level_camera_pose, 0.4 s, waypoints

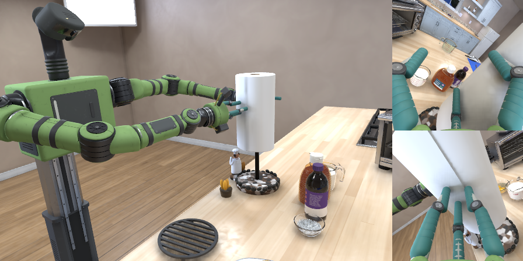R 143 212 985, 79 0 61, 61 -1 -79, 29. L 287 213 1083, 68 0 -73, -36 -87 -34, 102. Camera 545, -2 28 96, 100 7 0
R536553496579500561561499421029 L572553521568500427464413466102

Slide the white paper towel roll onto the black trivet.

R536543496579500561561499421029 L571543520568500426464413466102
